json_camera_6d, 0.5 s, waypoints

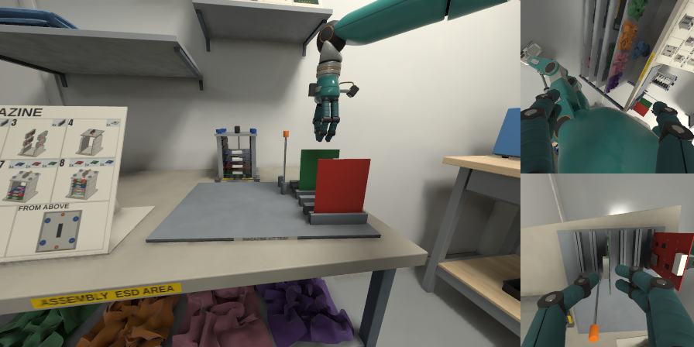R 174 -108 492, -2 97 25, 5 25 -97, 22, tips 0 -20 145, 12 19 147, -12 19 147. L -242 239 -309, 21 34 92, -25 -89 39, 126, tips 0 75 145, 12 -74 147, -12 -74 147. Base. Head -46 16. Camera 230, 0 -96 -28
{"right": {"position": [0.174, -0.108, 0.492], "rotation": [0.999, 0.006, 0.052, 0.049, 0.251, -0.967], "gripper": 0.022, "thumb": [0.000, -0.020, 0.145], "index": [0.012, 0.019, 0.147], "middle": [-0.012, 0.019, 0.147]}, "left": {"position": [-0.242, 0.239, -0.309], "rotation": [-0.946, 0.308, 0.101, -0.247, -0.889, 0.386], "gripper": 0.126, "thumb": [0.000, 0.075, 0.145], "index": [0.012, -0.074, 0.147], "middle": [-0.012, -0.074, 0.147]}, "base": [0.000, 0.000, 0.000], "head": [-0.801, 0.280]}

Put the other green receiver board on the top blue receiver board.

{"right": {"position": [0.172, -0.073, 0.503], "rotation": [1.000, -0.010, 0.023, 0.024, 0.258, -0.966], "gripper": 0.022, "thumb": [0.000, -0.020, 0.145], "index": [0.012, 0.019, 0.147], "middle": [-0.012, 0.019, 0.147]}, "left": {"position": [-0.242, 0.239, -0.309], "rotation": [-0.946, 0.308, 0.101, -0.247, -0.889, 0.386], "gripper": 0.126, "thumb": [0.000, 0.075, 0.145], "index": [0.012, -0.074, 0.147], "middle": [-0.012, -0.074, 0.147]}, "base": [0.000, 0.000, 0.000], "head": [-0.801, 0.280]}
